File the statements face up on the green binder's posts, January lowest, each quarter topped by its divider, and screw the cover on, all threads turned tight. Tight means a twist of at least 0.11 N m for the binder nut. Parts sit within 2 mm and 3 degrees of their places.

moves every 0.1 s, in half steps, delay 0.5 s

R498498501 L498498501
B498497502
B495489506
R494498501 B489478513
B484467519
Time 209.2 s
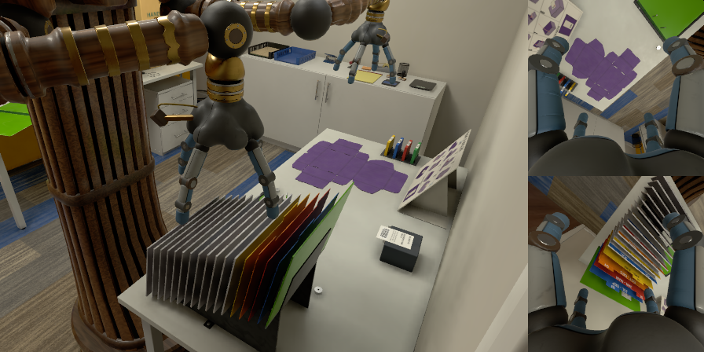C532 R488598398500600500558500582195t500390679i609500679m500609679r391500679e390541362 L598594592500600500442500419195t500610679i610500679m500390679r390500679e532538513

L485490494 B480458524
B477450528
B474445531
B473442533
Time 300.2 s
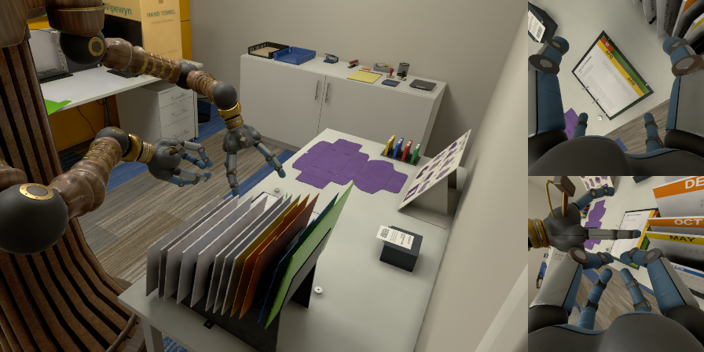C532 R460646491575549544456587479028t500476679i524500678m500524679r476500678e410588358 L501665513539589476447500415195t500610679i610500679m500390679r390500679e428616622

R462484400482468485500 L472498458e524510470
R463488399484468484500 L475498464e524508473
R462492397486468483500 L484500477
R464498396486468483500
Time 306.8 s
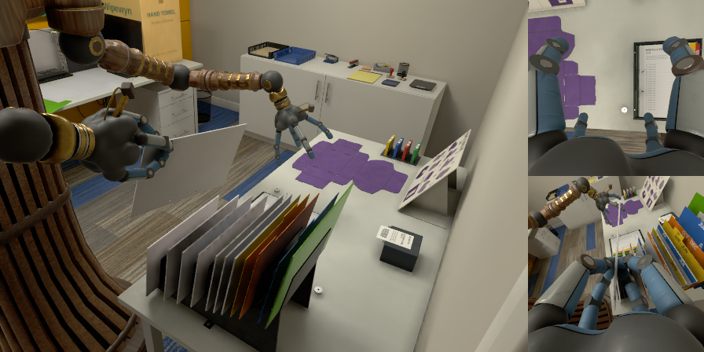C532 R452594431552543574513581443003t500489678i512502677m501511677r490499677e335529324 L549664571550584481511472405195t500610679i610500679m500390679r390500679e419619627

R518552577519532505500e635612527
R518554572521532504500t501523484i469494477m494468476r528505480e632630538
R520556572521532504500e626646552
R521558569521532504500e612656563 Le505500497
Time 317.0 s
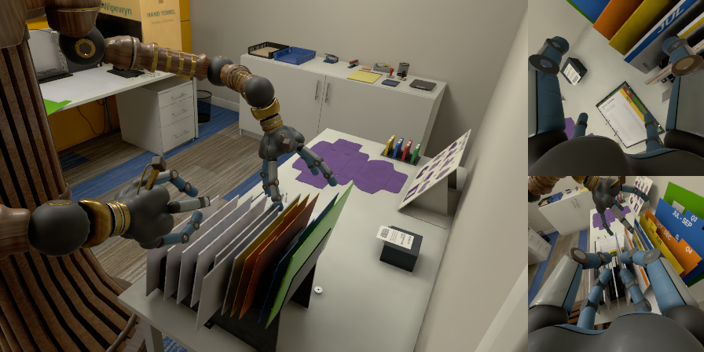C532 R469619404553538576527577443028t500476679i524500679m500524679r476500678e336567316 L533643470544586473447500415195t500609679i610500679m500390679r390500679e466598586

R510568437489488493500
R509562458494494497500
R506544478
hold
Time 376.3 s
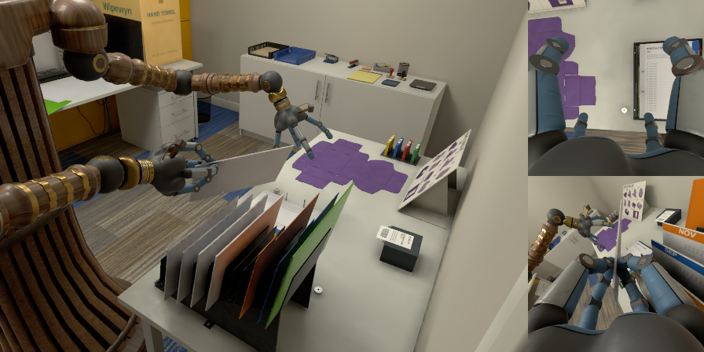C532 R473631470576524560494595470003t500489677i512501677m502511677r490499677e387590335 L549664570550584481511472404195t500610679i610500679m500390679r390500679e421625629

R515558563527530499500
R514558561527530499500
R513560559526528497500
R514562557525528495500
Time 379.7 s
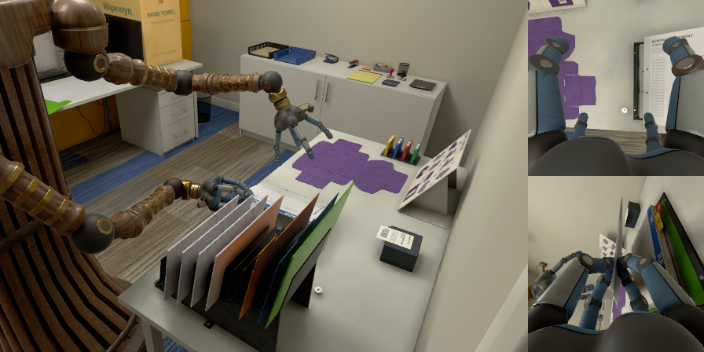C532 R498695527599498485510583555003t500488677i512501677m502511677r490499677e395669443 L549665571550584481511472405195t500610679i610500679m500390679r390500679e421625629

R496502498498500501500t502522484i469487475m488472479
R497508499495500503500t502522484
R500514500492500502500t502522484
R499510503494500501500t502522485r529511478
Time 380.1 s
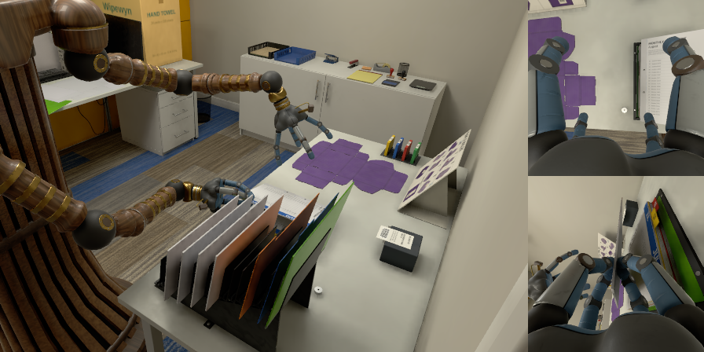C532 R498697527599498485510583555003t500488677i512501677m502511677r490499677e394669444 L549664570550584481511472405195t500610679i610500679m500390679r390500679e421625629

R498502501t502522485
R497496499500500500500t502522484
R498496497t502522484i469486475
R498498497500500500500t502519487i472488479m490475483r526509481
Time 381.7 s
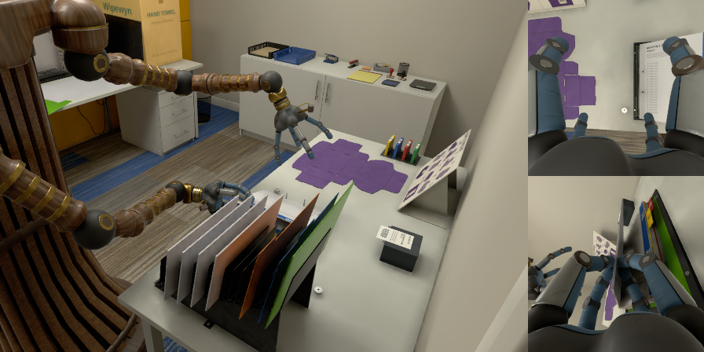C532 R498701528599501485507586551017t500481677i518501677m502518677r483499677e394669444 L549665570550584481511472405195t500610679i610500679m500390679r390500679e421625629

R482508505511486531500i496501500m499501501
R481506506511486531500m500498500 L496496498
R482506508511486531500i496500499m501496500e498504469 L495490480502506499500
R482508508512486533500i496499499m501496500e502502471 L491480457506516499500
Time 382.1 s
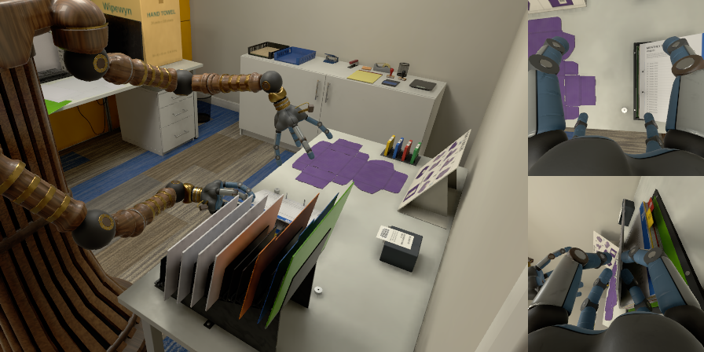C532 R498701528599505486503585552031t500476679i527499679m500527679r477500679e394669443 L549665571550584481511472405195t500610679i610500679m500390679r390500679e421625629

R483508507512488533500 L488472431511524496500
R481508504512488533500i497499499 L486466414513530495500e537472488
R464504486507490521500 L483462406514534497500e544464484
R443496464 L483460406514534497500e548464480
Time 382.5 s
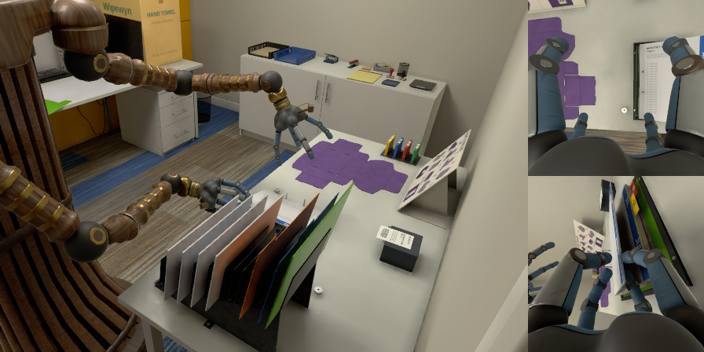C532 R494704530596529498477579557031t500476679i525501679m499527679r477500679e392672434 L548664569550584481509473404195t500610679i610500679m500390679r390500679e422625629

R449472462498496497500 L482462404514534497500e549466477
R474440471494492490500i500500499 L483462406514534497500e552466470
R496416477488486484500i501500500 L483464406512534498500e551464469
R508402477485482478500i502500501 L482466404511534496500e551466464
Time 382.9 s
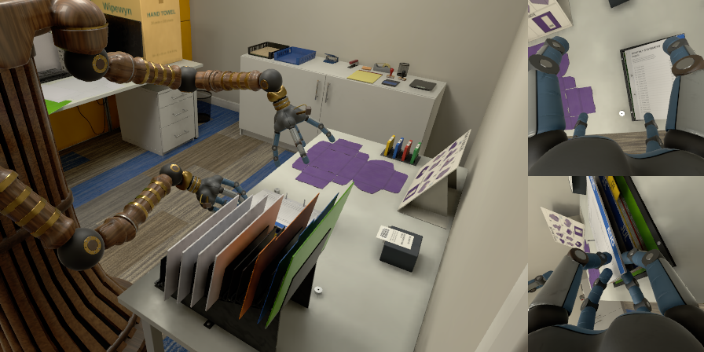C532 R489707530587549509457567560029t500476679i523500679m500525679r477500679e389674427 L546658552548585478487482402195t500610679i610500679m500390679r390500679e429618627

R510398469483480475500 L474478402510528497500e547474462
R507400459482478476500 L463490402508520498500e542488460
R503406448482476476500 L453506405503512498500e534502462
R499412438482476476500 L448518412502504499500e529510463
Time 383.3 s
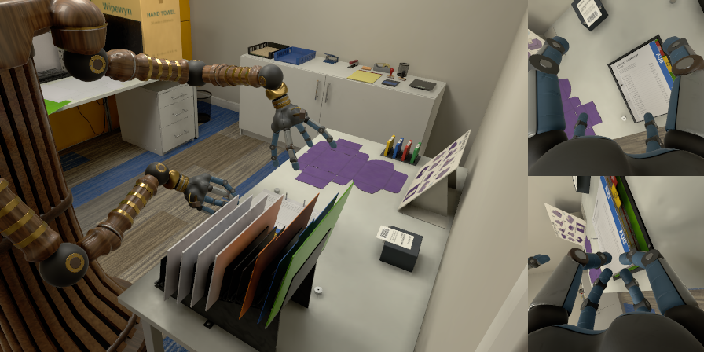C532 R482696524589544513457572554029t500476679i522500678m500524679r477500679e385677417 L542650531544586475462493408195t500610679i610500679m500390679r390500679e440610621

R498418428480476477500 L452518428e522516469
R497422421480478477500 L462510446e517512474
R493426414480478477500 L469504453e517508477
R491432411481476479500 L472500458e517504477
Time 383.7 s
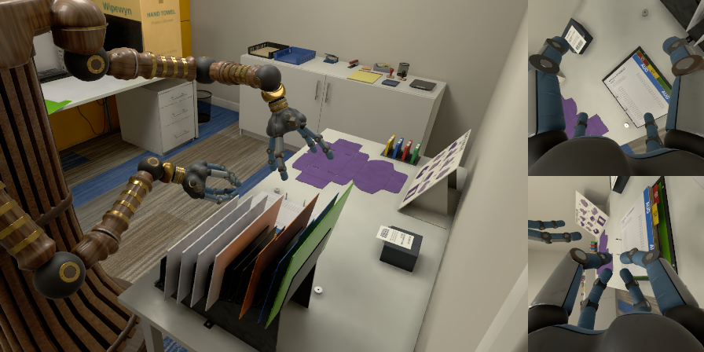C532 R484674516593530524463586537029t500476679i524500679m500524679r477500679e389670401 L535648510542587474447500415195t500610679i610500679m500390679r390500679e449606613

R488438406482476480500 L472498458e519500473
R488442401480476481500 L472496458500502500500
R486446398478478482500 L471496457
R486450398478478482500 L471498457
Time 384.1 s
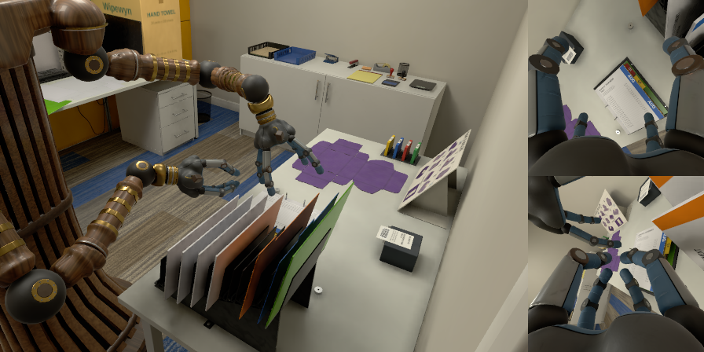C532 R483656500592518536475595517029t500476679i524500679m500524679r477500679e390657375 L527651496542587474448500415195t500610679i610500679m500390679r390500679e453608607

R483454397478476482500 L470498459e518500471
R482460395479476484500 L474498462e517498474
R482462391478476485500 L482498476
R482466391476476486500
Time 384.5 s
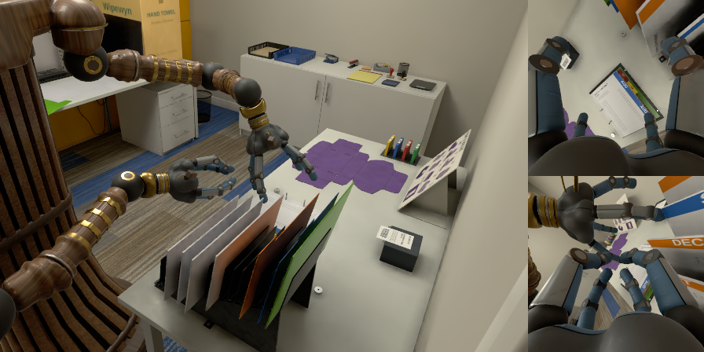C532 R481644479586512549487599499029t500476679i524500679m500524679r477500679e382635348 L522651487542587474447500415195t500609679i610500679m500390679r390500679e457609602

R482470391476478486500 Lt500501500
R479474390474478487500
R478480388473476490500 L498498501
R479482390473476490500
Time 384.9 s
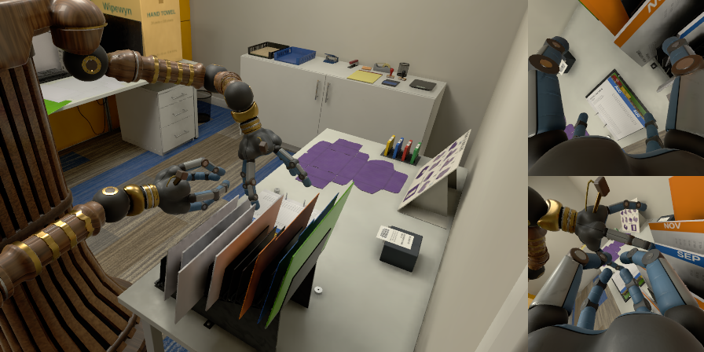C532 R476635457578511561501598481029t500476679i524500679m500524679r476500679e364613328 L517651480542587474447500415195t500609679i610500679m500390679r390500679e460609597

R481488389473476488500
R478494388473474488500e445488492
R477500391473474490500e460488495
R478504395472476491500e473490497
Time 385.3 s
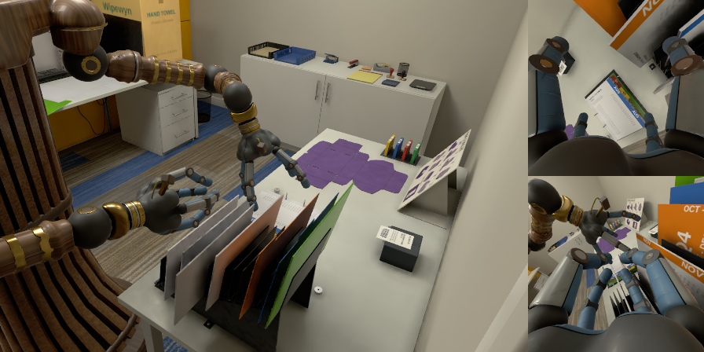C532 R471630434568517571515592464029t500476679i524500679m500524679r476500679e344598318 L516651480542587474447500415195t500610679i610500679m500390679r390500679e460609597

R475514399472476491500e486494499
R474524405472476491500e493494499
R473540412473478492500e496500500
R472558422474478494500e503506501
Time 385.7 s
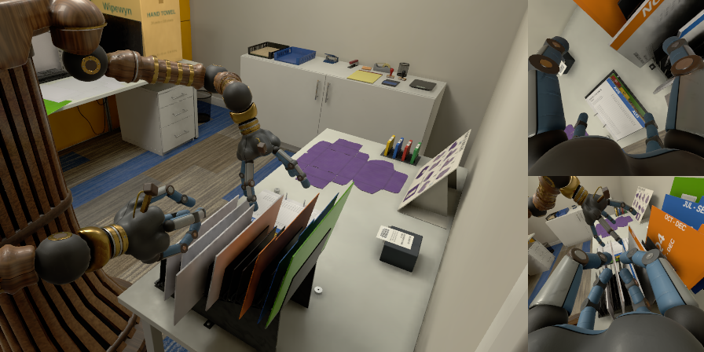C532 R465629410556527578531581450029t500476679i524500679m500524679r476500679e330594316 L516651479542587474447500415195t500610679i610500679m500390679r390500679e460609597

R476564445482486496500e505514502
R482558469490494499500
R490538487
hold
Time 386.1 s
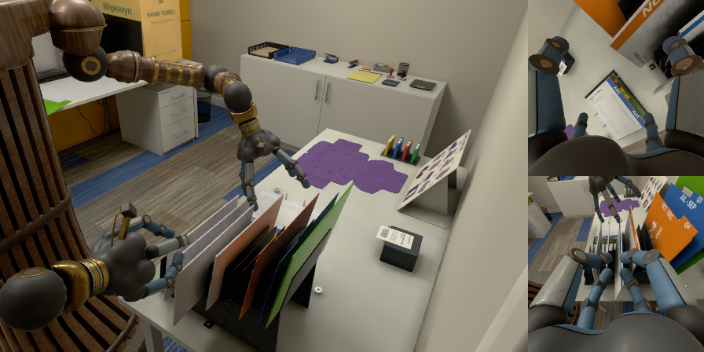C532 R459636389545540580545567441029t500476679i524500679m500524679r476500679e325593316 L516651479542587474447500415195t500610679i610500679m500390679r390500679e460609597

R498500501
hold
hold
hold
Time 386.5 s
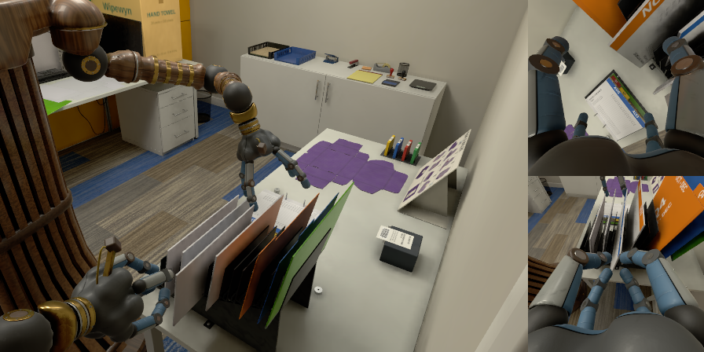C532 R455648381540546579551561439029t500476679i524500679m500524679r476500679e323597317 L517651479542587474447500415195t500610679i610500679m500390679r390500679e460609597

R499498503
L499500503
R499498503
hold
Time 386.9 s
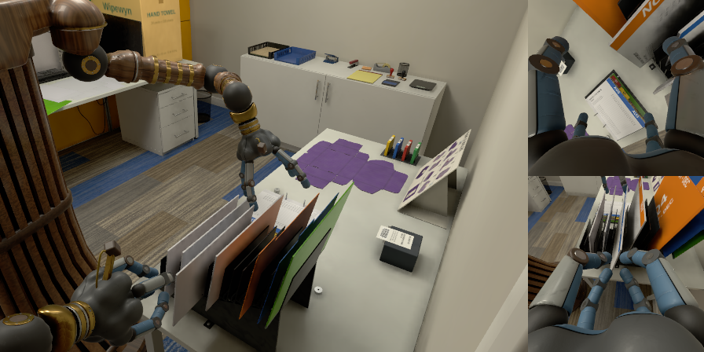C532 R455648381540546579551561439029t500476679i524500679m500524679r476500679e324597317 L516651479542587474447500415195t500610679i610500679m500390679r390500679e460609597

hold
R506502510505504509500
R513506518510510517500
R518508524510514522500
R521508529510514522500
R522510538506508515500
R523510544503504505500t500503500i497500500m500496500r503500500
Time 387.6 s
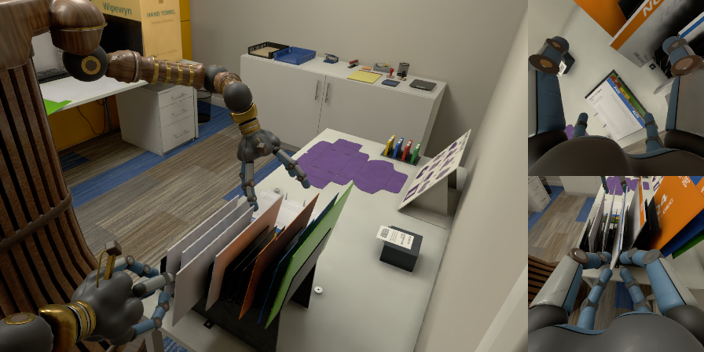C532 R455649381540546579548563439029t500476679i524500679m500524679r476500679e325596317 L517651480542587474447500415195t500610679i610500679m500390679r390500679e460609597

R524510546501502502500t500505500i494500500m500494500r505500500e541502504
R524510546t500505500m500494500r505500500e544502505
R523510544t500505500i494500499m500493499r505500500e542504506
R520510539t500505500i494500499m500493499r505500500e538506506
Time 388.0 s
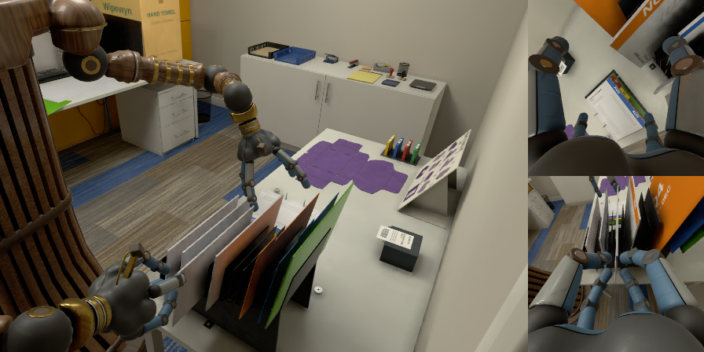C532 R460651387540546579533573441029t500476679i524500679m500524679r476500679e331594317 L517651480542587474447500415195t500610679i610500679m500390679r390500679e460609597

R511504524t500505500i494500500m500494500r505500500
Rt500506500i495500500m500494500r506500500
Rt500500499i500500499m500500499r503500499
Rt500509494i486499492m499485491r513500492 L500496504t500501499
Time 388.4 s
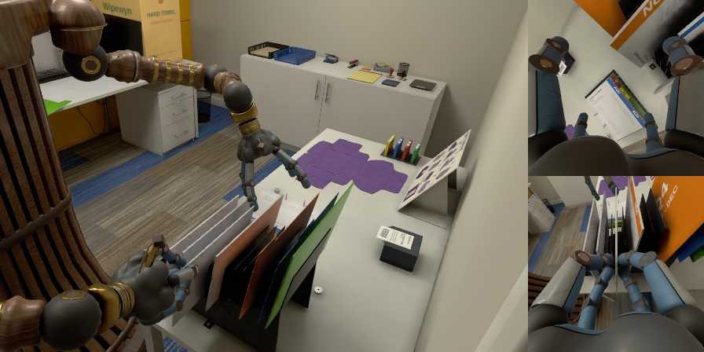C532 R466654397540546579532574441016t500482679i518500679m500518679r481500679e339594317 L517651480542587474447500415195t500610679i610500679m500390679r390500679e460609597

Rt500518488i474499482m499472481r525501483 L512494521
R499498503t500524484i465499474m499464473r532501475 L525490543
Ri467499475m498466474r531502477 L537486564e478492538
R499496503m498467475r529502478 L547484579e473488545
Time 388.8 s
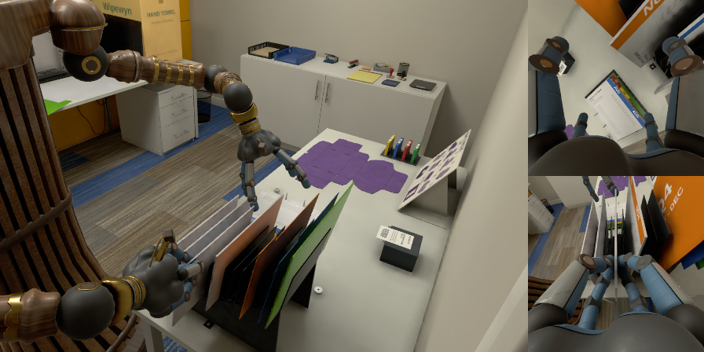C532 R468654400540546579532574441009t500486680i514501680m501514680r486500680e342594318 L517651480542587474447500415195t500609679i610500679m500390679r390500679e460609597

R500486500i468498476r529503478 L551484586e472488544
R502470499 L549484587500498500500e471492542
R505446497 L545488587498494501500e471498537
R508422493 L540498590496488500500e467508535
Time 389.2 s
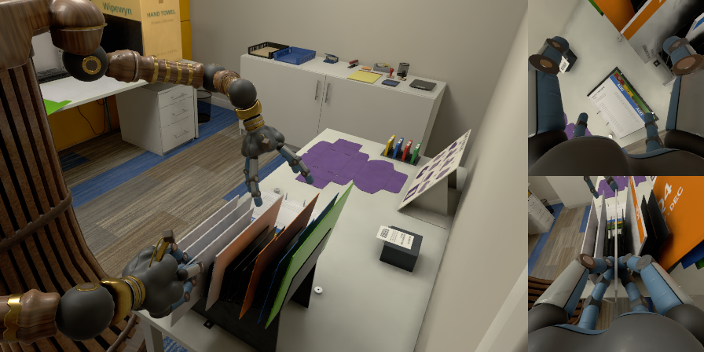C532 R468655400540546579532574441003t500488678i511501678m501511678r489499677e342594318 L522650488542587474447500415195t500610678i610500679m500390679r390500679e457608603

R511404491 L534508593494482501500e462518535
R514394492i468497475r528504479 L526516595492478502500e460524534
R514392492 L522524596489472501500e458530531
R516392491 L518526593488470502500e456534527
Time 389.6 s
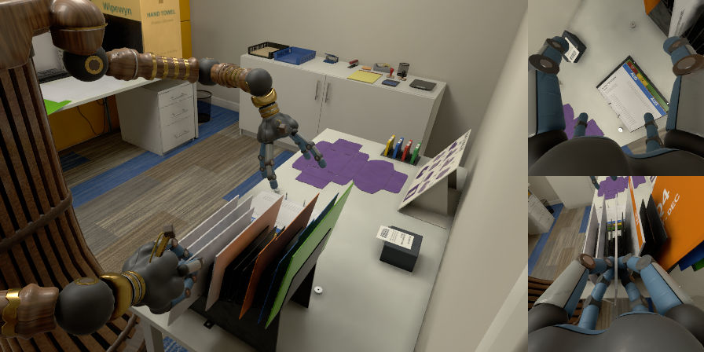C532 R469648400540547579532574440003t500488678i512501678m501511678r490498677e342590317 L533647507542587474448499414195t500610678i610500679m500390679r390500679e450606612

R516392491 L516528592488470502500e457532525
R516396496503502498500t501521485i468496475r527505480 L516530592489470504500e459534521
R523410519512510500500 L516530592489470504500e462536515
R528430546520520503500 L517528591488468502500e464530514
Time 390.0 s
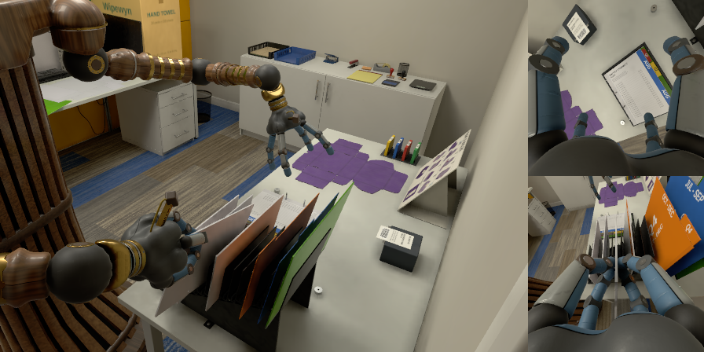C532 R472627398540547579531573440003t500489677i511501677m502511678r490498676e343577317 L540650527545586475463492407195t500610678i610500679m500390679r390500679e440611621

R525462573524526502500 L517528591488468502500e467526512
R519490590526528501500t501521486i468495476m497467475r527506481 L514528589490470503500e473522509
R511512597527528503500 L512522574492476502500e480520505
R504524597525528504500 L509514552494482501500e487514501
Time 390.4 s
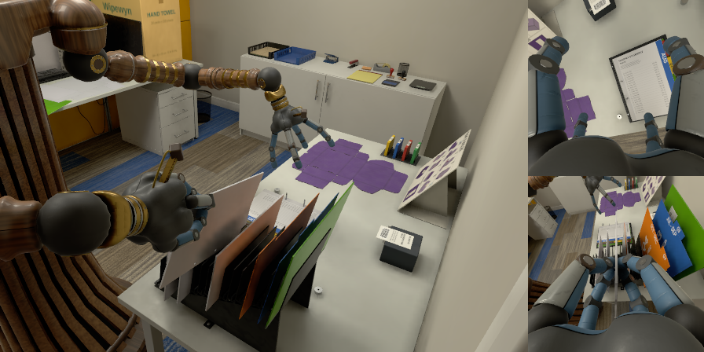C532 R476605398542545579529575441003t500489677i511501677m502511678r490498676e345566319 L544657548547585477485482403195t500610678i610500679m500390679r390500679e430619626

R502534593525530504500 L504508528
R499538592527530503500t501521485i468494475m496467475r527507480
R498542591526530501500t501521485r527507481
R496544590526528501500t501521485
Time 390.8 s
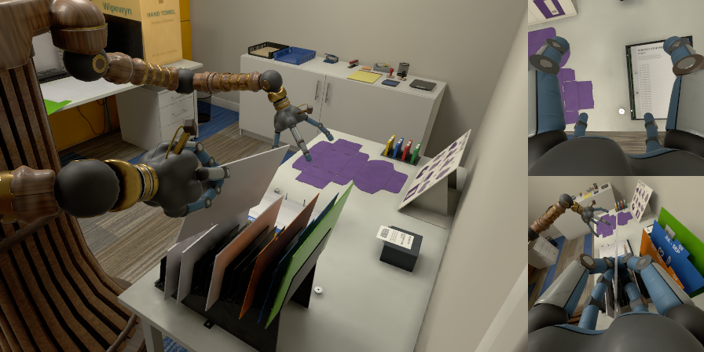C532 R482600417556533576516586451003t500489677i511501677m502511678r490498676e348564320 L548663567550584480507473404195t500610678i610500679m500390679r390500679e422624629

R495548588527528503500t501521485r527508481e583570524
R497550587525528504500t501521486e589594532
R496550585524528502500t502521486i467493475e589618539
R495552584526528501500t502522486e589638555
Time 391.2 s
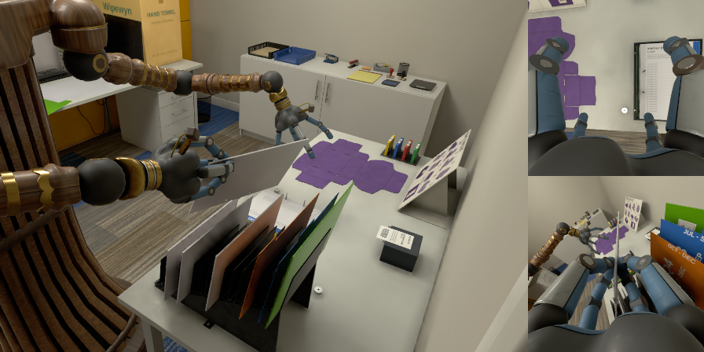C532 R484608437571522567503594466003t500489677i511501677m502511678r490498676e358566322 L549665571550584481511472405195t500610678i610500679m500390679r390500679e421625629

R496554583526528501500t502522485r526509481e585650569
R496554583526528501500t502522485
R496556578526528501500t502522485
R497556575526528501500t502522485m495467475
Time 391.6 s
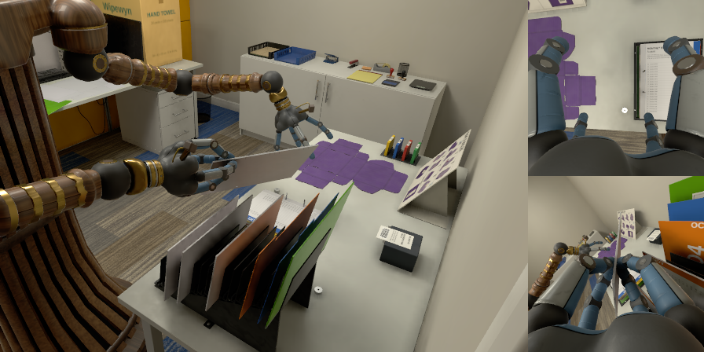C532 R485618455583513554495599484003t500488678i511501677m502511678r490498677e376584329 L549665571550584481511472405195t500610678i610500679m500390679r390500679e421625629

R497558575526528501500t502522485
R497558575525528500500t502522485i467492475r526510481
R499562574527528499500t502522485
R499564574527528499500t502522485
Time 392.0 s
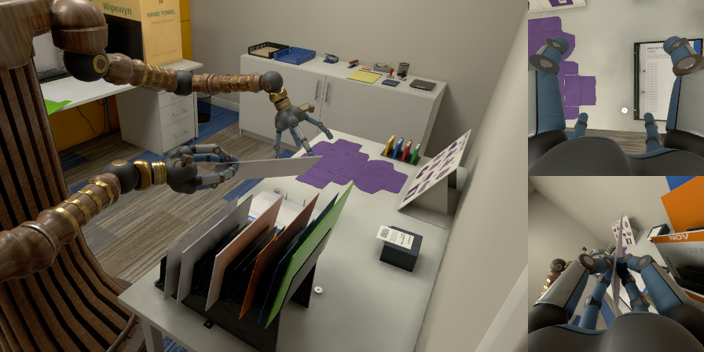C532 R486630472592506538492600504003t500488678i511501677m502511678r490499677e393616345 L549665571550584481511472405195t500610678i610500679m500390679r390500679e421625629

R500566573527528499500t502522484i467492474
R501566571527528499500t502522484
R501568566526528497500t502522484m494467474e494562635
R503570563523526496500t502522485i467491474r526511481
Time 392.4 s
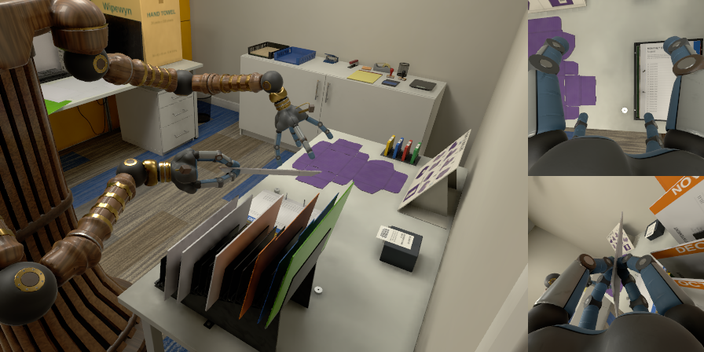C532 R487643488598502519493597525003t500488678i512501677m502511678r490499677e399645372 L549665571550584481511472405195t500610678i610500679m500390679r390500679e421625629

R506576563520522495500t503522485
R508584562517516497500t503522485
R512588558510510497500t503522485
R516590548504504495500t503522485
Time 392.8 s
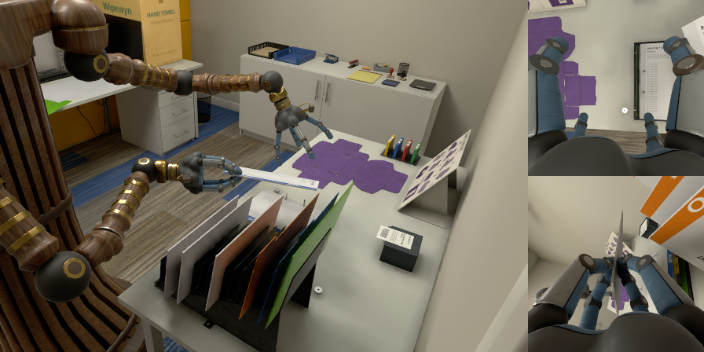C532 R488658502600501498500590544003t500489678i512501677m502511678r490499677e398663402 L549665571550584481511472405195t500610678i610500679m500390679r390500679e421625629

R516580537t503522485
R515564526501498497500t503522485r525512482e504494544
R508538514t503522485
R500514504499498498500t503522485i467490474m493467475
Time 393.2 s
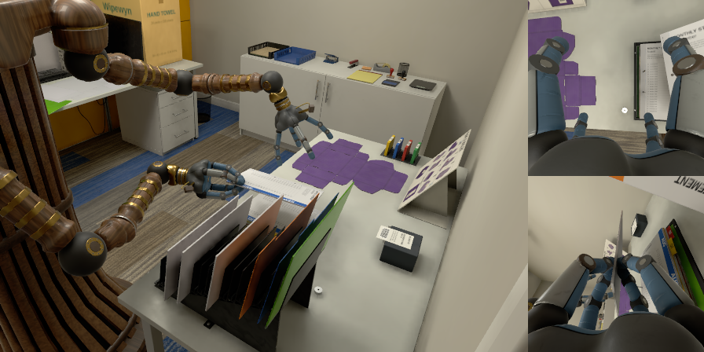C532 R491676515599501484508584553003t500489678i512501677m502511678r490499677e397668425 L549665571550584481511472405195t500610678i610500679m500390679r390500679e421625629

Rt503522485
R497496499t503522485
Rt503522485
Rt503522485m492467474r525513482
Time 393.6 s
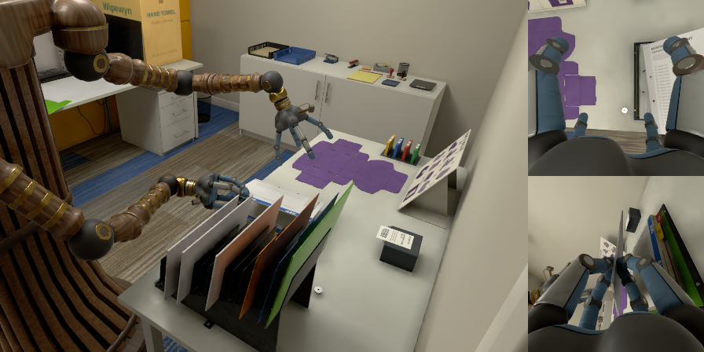C532 R494690522599499484510584554003t500489678i512501677m502511678r490499677e397668435 L549665571550584481511472405195t500610678i610500679m500390679r390500679e422625629

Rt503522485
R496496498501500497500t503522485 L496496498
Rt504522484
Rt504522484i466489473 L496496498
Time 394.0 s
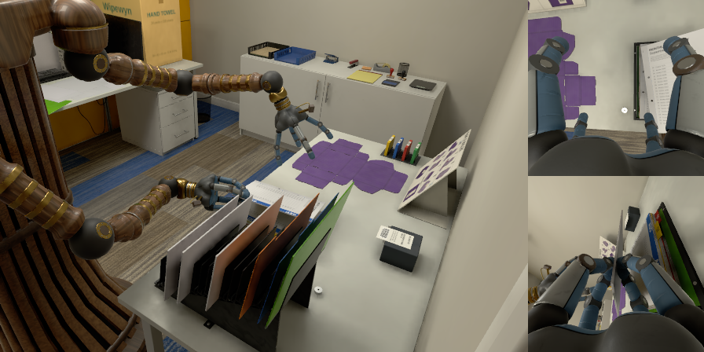C532 R494690522599499484509584553003t500489678i512501677m502511678r490499677e396668435 L549665571550584481511472405195t500610678i610500679m500390679r390500679e421625629

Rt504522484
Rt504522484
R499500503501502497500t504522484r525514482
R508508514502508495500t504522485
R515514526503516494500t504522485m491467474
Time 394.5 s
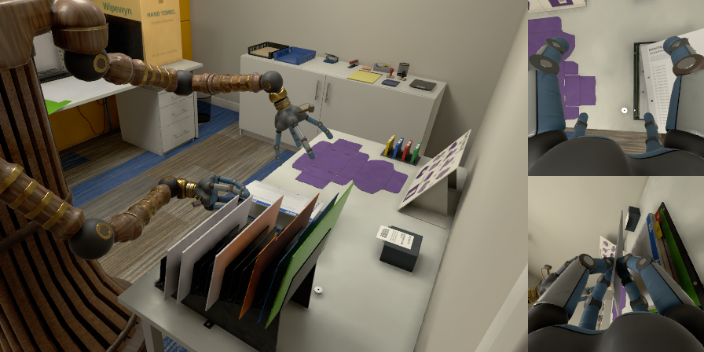C532 R494690522599499484510584554003t500489678i511501677m502511678r490499677e396668434 L549665570550584481511472405195t500610678i610500679m500390679r390500679e421625629

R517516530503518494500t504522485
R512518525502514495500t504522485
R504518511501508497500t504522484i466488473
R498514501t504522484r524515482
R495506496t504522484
